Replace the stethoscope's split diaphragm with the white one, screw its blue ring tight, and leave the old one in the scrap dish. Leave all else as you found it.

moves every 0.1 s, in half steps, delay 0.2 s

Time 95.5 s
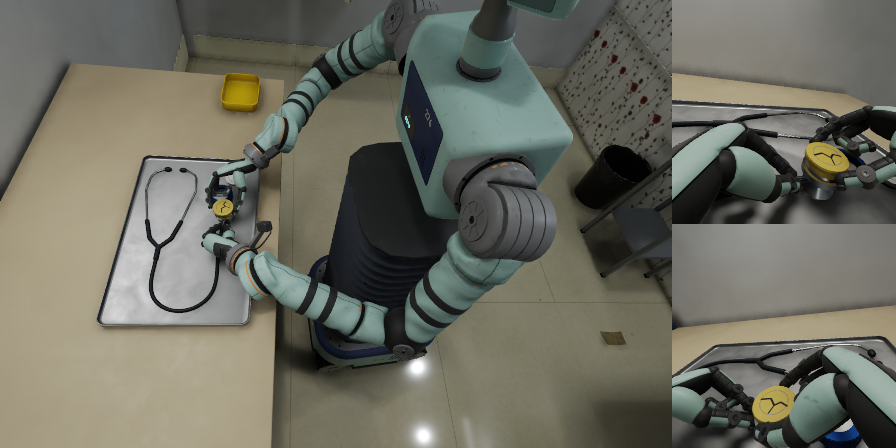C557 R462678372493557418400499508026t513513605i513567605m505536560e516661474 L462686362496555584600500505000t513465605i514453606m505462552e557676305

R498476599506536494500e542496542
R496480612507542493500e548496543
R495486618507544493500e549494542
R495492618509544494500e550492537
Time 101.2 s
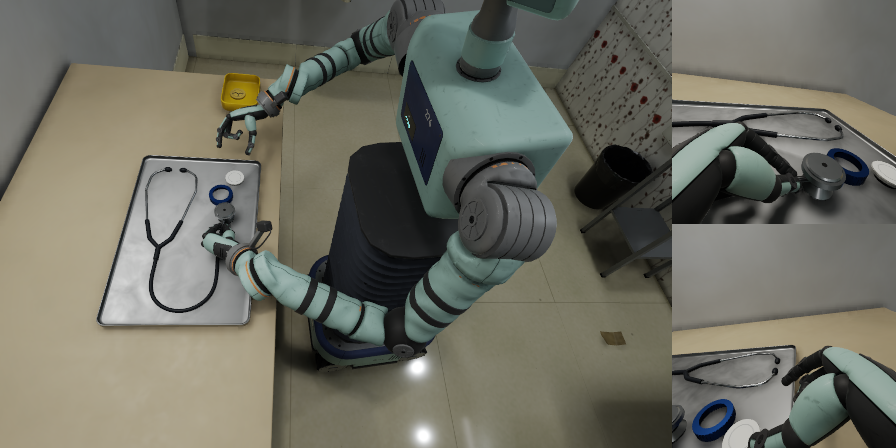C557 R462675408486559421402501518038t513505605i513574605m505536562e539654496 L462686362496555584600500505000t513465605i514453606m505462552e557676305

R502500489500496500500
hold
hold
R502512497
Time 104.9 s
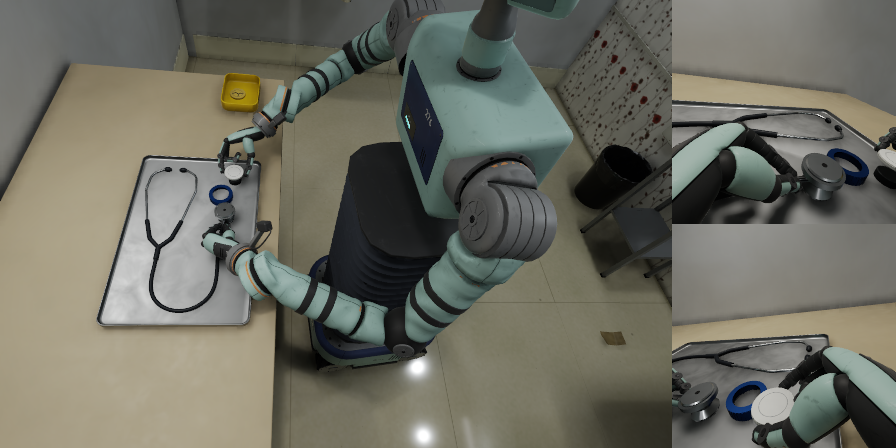C557 R463680398493558419400499508027t513511605i512565606m505536560e535658491 L462686362496555584600500505000t513465605i514453606m505462552e557676305

R497490424e468532439
R496494428
R498496437
R501498448
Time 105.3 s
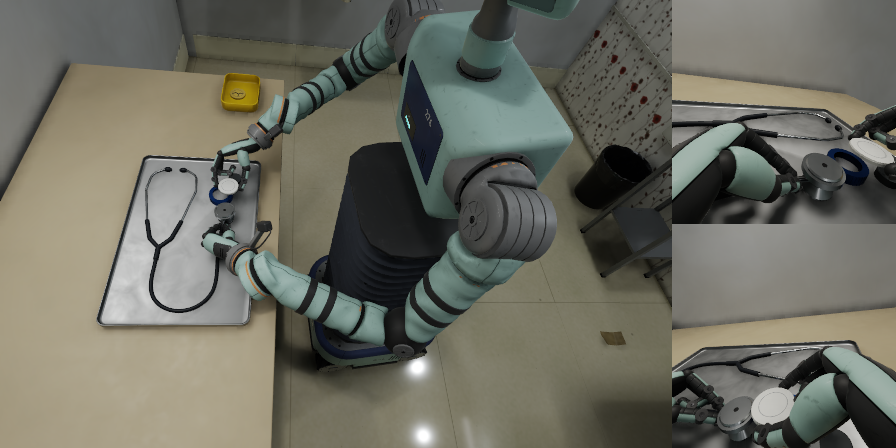C557 R462677383493557418400499508027t513511605i512565606m505536560e529664480 L462686362496555584600500505000t513465605i514453606m505462552e557676305

R500502460
R501508477
R501512491
R502508497
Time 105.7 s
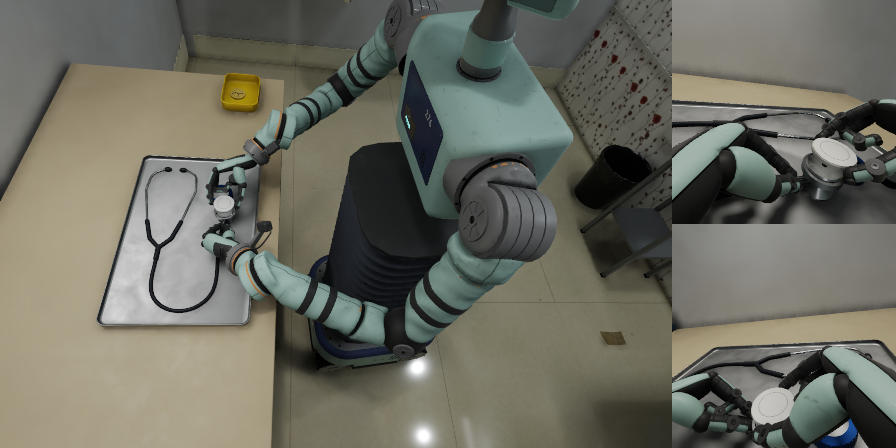C557 R461678372493557418400499508027t513511605i512565606m505536560e527669468 L462686362496555584600500505000t513465605i514453606m505462552e557676305

hold
hold
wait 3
R501496503
hold
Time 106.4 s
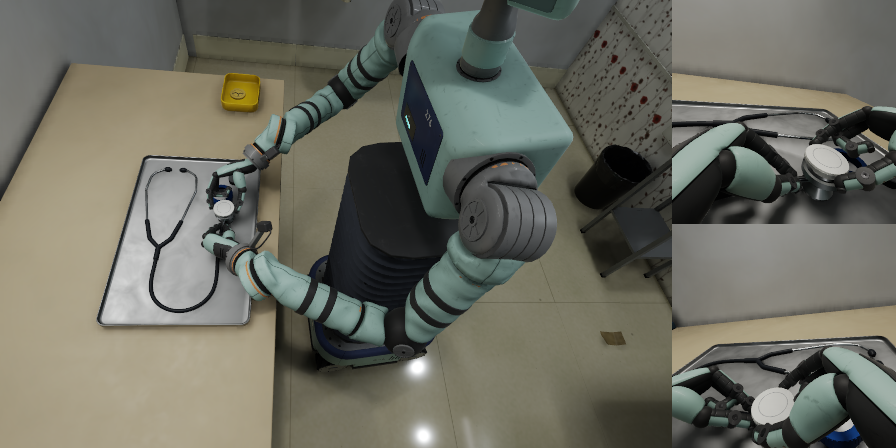C557 R461679372493557418400499508027t513511605i512565606m505536560e527670467 L462686361496555584600500505000t513465605i514453606m505462552e557676305

hold
hold
R503502499
R503506499
R502506501
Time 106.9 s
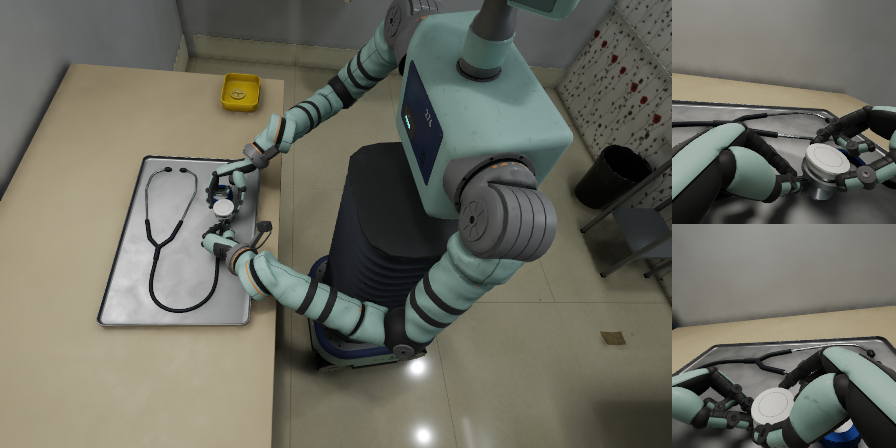C557 R461679372493557418400499508027t513511605i512565606m505536560e527670467 L462686362496555584600500505000t513465605i514453606m505462552e557676305

R502506501
R503504499
R503502499
hold
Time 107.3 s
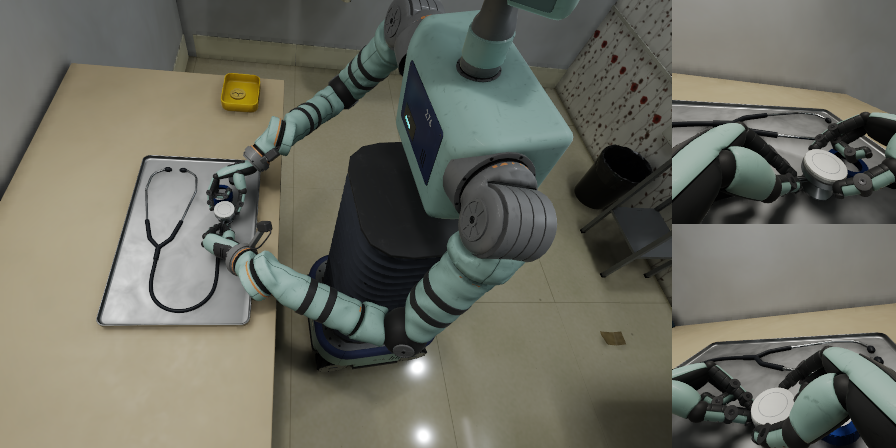C557 R461681372493557418400499508027t513511605i512564606m505536560e528670467 L462686362496555584600500505000t513465605i514453606m505462552e557676305

hold
hold
R500498500500498500500t499501500i500499500
Rt500501500i500499500
Rt500499500i500501500
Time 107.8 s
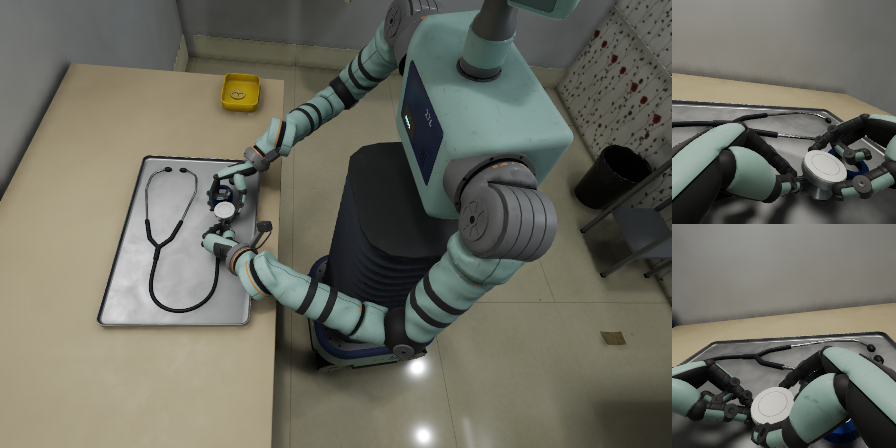C557 R462682372493557418400499508027t513511605i512565606m505536560e528670467 L462686362496555584600500505000t513465605i514453606m505462552e557676305

Rt500498500i500502500
Rt500498500i500503500
R503494499t500497500i500503500
R503482499506498502500t500492500i500509500m500500501 Li510543468
R502470501516496501500i500510500
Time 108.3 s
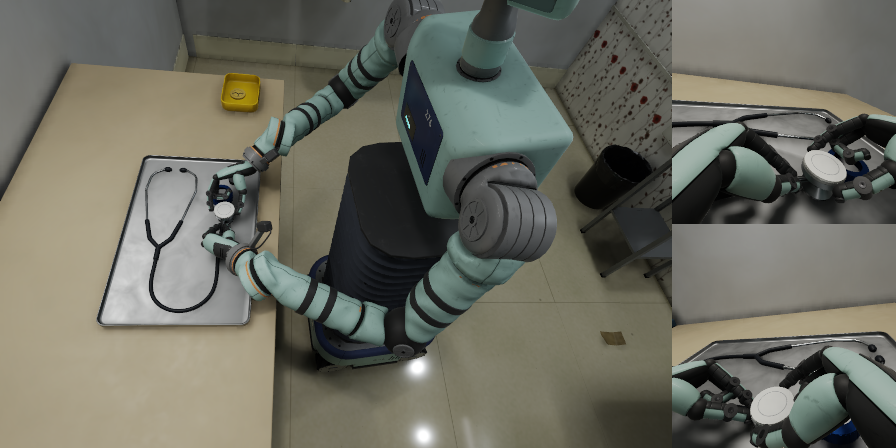C557 R461682372494558418400499507030t513509605i512566606m505536560e528670467 L462686362496555584600500505000t513465605i514453606m505462552e557676305

R498464506532492502500m500500502
R493464515550486504500e420456503
R490472522566480505500e404442497
R489480528576478504500t499500500e407438485
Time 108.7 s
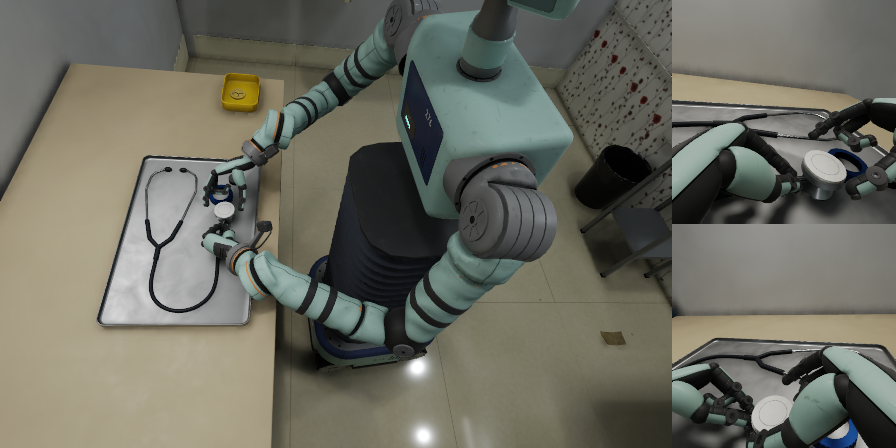C557 R461677373496568426400498504042t513502605i512577606m505536561e522667467 L462686362495555584600500505000t513465605i514453606m505462552e557676305

R488486530573480505500e421444475
R490488527564482504500
R493492522553484503500
R495492516541488503500
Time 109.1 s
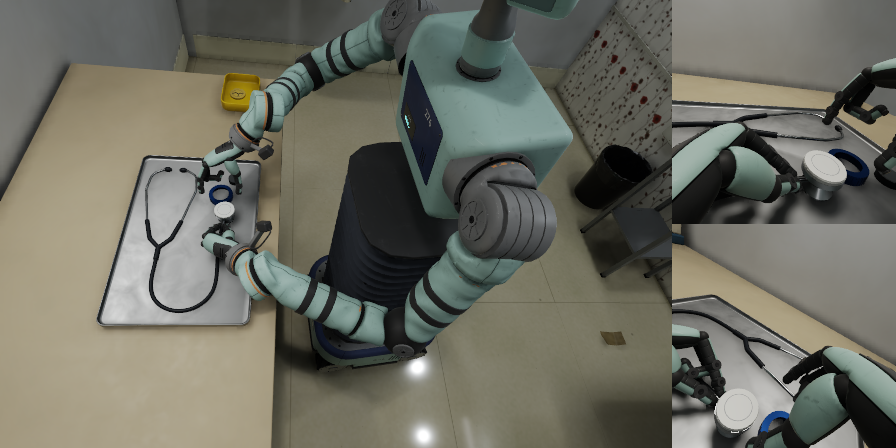C557 R459674380500595469401496487044t513501605i512578606m505536562e503655465 L462686362496555584600500505000t513465605i514453606m505462552e557676305

R499494509523494501500
hold
hold
hold
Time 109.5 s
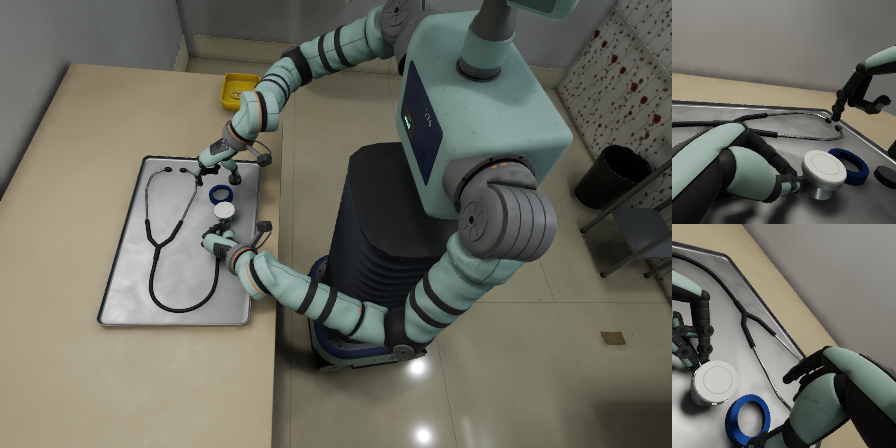C557 R457673384500600499403500477043t512501605i512578606m505536562e496650460 L462686361496555584600500505000t513465605i514453606m505462552e557676305

hold
Rt500498500i502503500m500501510
Rt500493500i503508500m499509527
Rt500490499i505510499m498533539
Rt501491498i504508498m499550531
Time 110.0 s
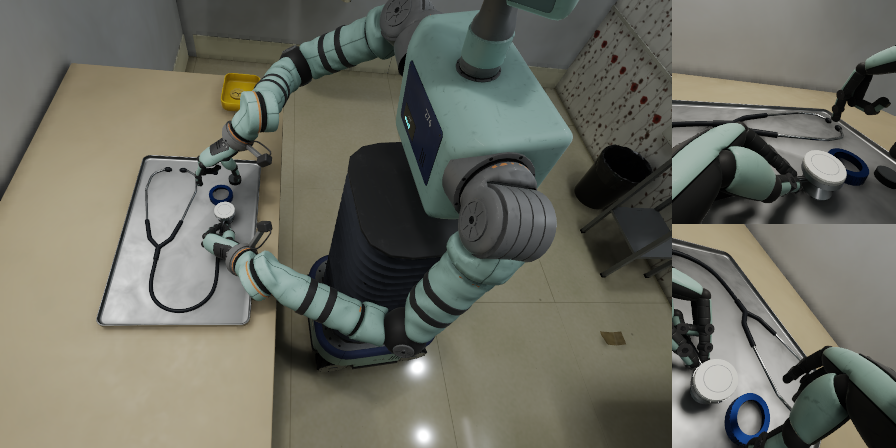C557 R457673384500600500403500477044t512501605i513578606m505536565e496650460 L462686362496555584600500505000t513465605i514453606m505462552e557676305

Rm500539516
Rm500525502
Rt500499500m500511500
Ri500503499
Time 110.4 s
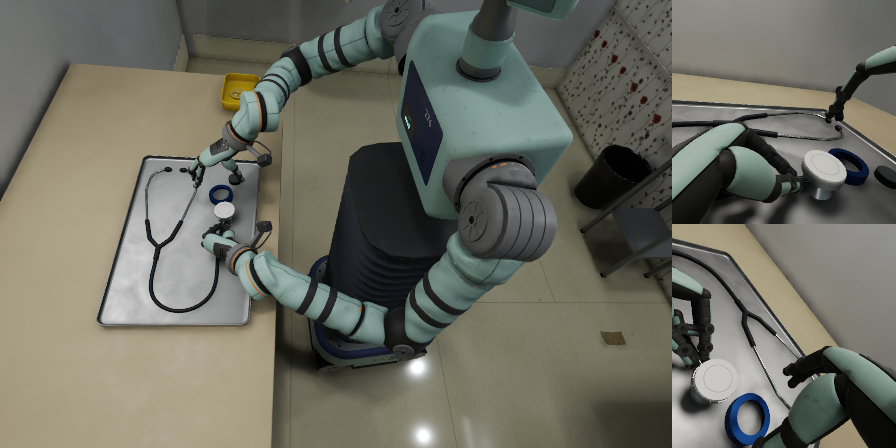C557 R457673384500600500403500477081t513490603i518586605m504582606e496650460 L462686362496555584600500505000t513465605i514453606m505462552e557676305

hold
Rt500503501i500501500m499500500
R502508501t500510501i500494500m500494499
R501524503t500511501i500489501m500488500
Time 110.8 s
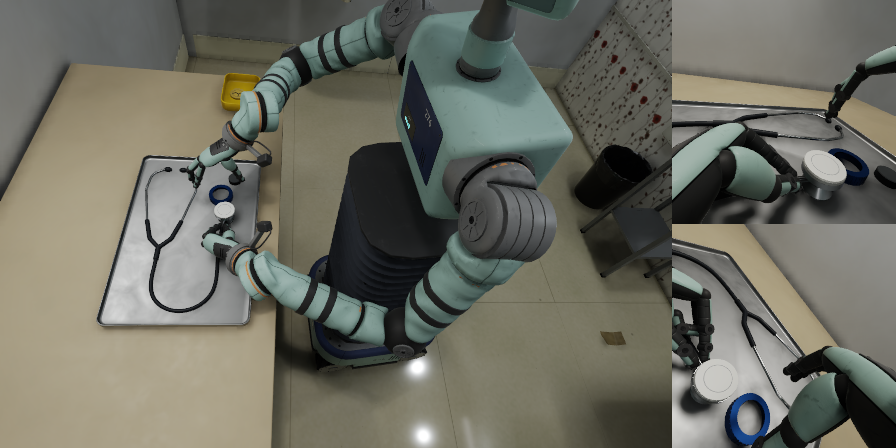C557 R457673384500600500403500477081t513489603i518587605m504590606e496650460 L462686362496555584600500505000t513465605i514453606m505462552e557676305

R501532503t500506500i500495500m500488500
R501534503t500504500i500496500m500495500
R502530501i500499500
R502526501t500511501i500493501m500498500
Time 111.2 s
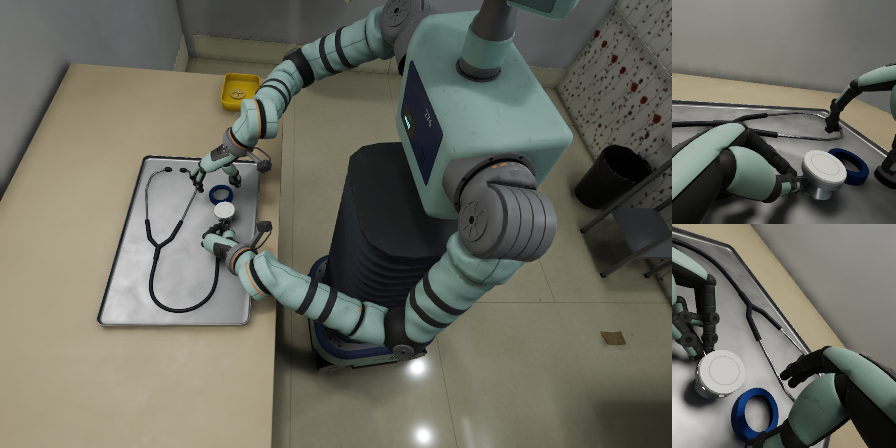C557 R457679385500600500403500477067t513500604i518579606m503578605e497651461 L462686362496555584600500505000t513465605i514453606m505462552e557676305

R502522501t500501500i500498500m500498500
R502516501t500507500i500496500m500497500
R502508501t500497499i500502499m500499500
hold
